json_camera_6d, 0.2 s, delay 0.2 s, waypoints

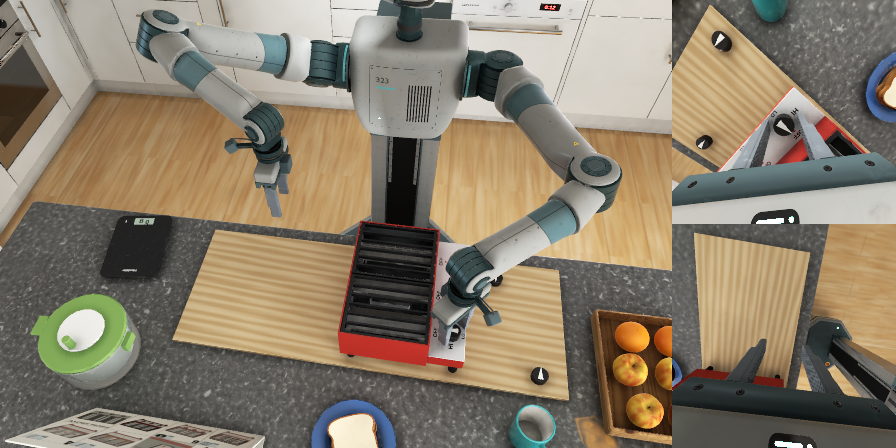R -141 -58 1356, 6 61 79, 18 -79 59, 65. L 269 245 1233, 5 61 79, -77 53 -35, 52. Base. Camera 2193, -5 -61 -79
{"right": {"position": [-0.141, -0.058, 1.356], "rotation": [-0.981, -0.112, 0.156, 0.183, -0.788, 0.588], "gripper": 0.065}, "left": {"position": [0.269, 0.245, 1.233], "rotation": [0.631, 0.593, -0.500, -0.774, 0.526, -0.353], "gripper": 0.052}, "base": [0.000, 0.000, 0.000]}

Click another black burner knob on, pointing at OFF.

{"right": {"position": [-0.140, -0.058, 1.356], "rotation": [-0.981, -0.114, 0.154, 0.184, -0.789, 0.586], "gripper": 0.065}, "left": {"position": [0.276, 0.211, 1.210], "rotation": [0.625, 0.597, -0.503, -0.779, 0.521, -0.348], "gripper": 0.052}, "base": [0.001, 0.000, -0.001]}
